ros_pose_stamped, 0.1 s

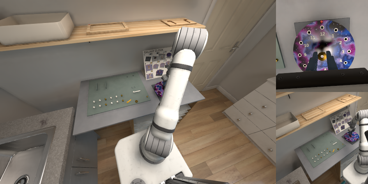R 474 -345 88, 11 -1 -99, -8 -100 0, 23. Base. Head -21 50. Camera -5 122 705, 60 -23 -76, -36 -93 0
pose: {position: {x: 0.4741, y: -0.3453, z: 0.0884}, orientation: {x: 0.998, y: -0.041, z: 0.056, w: 0.003}}
gripper: {position: 0.0229}
base: {forward: 0.0000, left: 0.0000, turn_left: 0.000}
head: {pan: -0.372, tilt: 0.869}

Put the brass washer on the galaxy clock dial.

pose: {position: {x: 0.4698, y: -0.3510, z: 0.0885}, orientation: {x: 0.998, y: -0.041, z: 0.055, w: 0.004}}
gripper: {position: 0.0000}
base: {forward: 0.0001, left: 0.0000, turn_left: 0.000}
